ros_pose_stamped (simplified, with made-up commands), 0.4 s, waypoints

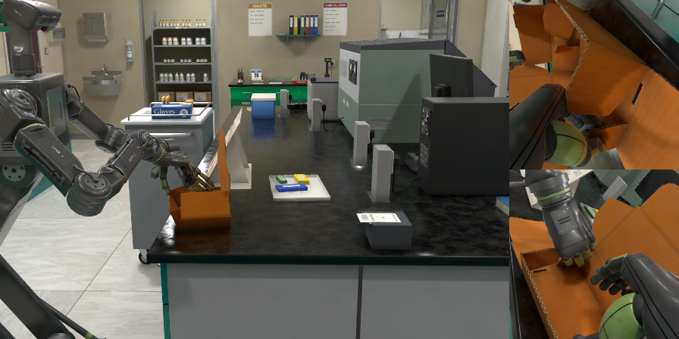R 452 24 123, 18 14 -97, 71 67 23, 68, tips 15 5 124, 21 88 125, 4 88 125, -13 89 122, -27 89 109. L 539 161 45, 71 5 -70, -3 100 5, 0, tips 14 -40 124, 21 -53 125, 4 -54 125, -13 -52 123, -28 -52 109. Base. Camera 568 -1660 600, 8 97 -25, 100 -8 -1
right_pose: {position: {x: 0.4518, y: 0.0245, z: 0.1229}, orientation: {x: 0.396, y: 0.911, z: 0.104, w: 0.056}}
right_gripper: {position: 0.0679}
right_thumb: {thumb_x: 0.0146, thumb_y: 0.0051, thumb_z: 0.1240}
right_index: {index_x: 0.0213, index_y: 0.0878, index_z: 0.1248}
right_middle: {middle_x: 0.0039, middle_y: 0.0881, middle_z: 0.1248}
right_ring: {ring_x: -0.0126, ring_y: 0.0888, ring_z: 0.1215}
right_little: {little_x: -0.0270, little_y: 0.0890, little_z: 0.1092}
left_pose: {position: {x: 0.5390, y: 0.1606, z: 0.0454}, orientation: {x: -0.005, y: 0.922, z: 0.027, w: 0.386}}
left_gripper: {position: 0.0000}
left_thumb: {thumb_x: 0.0140, thumb_y: -0.0397, thumb_z: 0.1244}
left_index: {index_x: 0.0207, index_y: -0.0532, index_z: 0.1248}
left_middle: {middle_x: 0.0037, middle_y: -0.0535, middle_z: 0.1252}
left_ring: {ring_x: -0.0129, ring_y: -0.0515, ring_z: 0.1225}
left_little: {little_x: -0.0277, little_y: -0.0519, little_z: 0.1090}
base: {forward: 0.0000, left: 0.0000, turn_left: 0.000}

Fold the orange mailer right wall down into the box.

right_pose: {position: {x: 0.4070, y: 0.0398, z: 0.1096}, orientation: {x: 0.457, y: 0.874, z: 0.148, w: 0.076}}
right_gripper: {position: 0.0677}
right_thumb: {thumb_x: 0.0147, thumb_y: 0.0052, thumb_z: 0.1240}
right_index: {index_x: 0.0213, index_y: 0.0880, index_z: 0.1248}
right_middle: {middle_x: 0.0040, middle_y: 0.0883, middle_z: 0.1248}
right_ring: {ring_x: -0.0125, ring_y: 0.0890, ring_z: 0.1215}
right_little: {little_x: -0.0272, little_y: 0.0906, little_z: 0.1092}
left_pose: {position: {x: 0.5389, y: 0.1617, z: 0.0383}, orientation: {x: -0.006, y: 0.924, z: 0.029, w: 0.380}}
left_thumb: {thumb_x: 0.0179, thumb_y: -0.0529, thumb_z: 0.1201}
left_index: {index_x: 0.0205, index_y: -0.0482, index_z: 0.1229}
left_middle: {middle_x: 0.0038, middle_y: -0.0522, middle_z: 0.1247}
left_ring: {ring_x: -0.0119, ring_y: -0.0473, ring_z: 0.1209}
left_little: {little_x: -0.0278, little_y: -0.0526, little_z: 0.1095}
base: {forward: -0.0001, left: 0.0000, turn_left: 0.001}
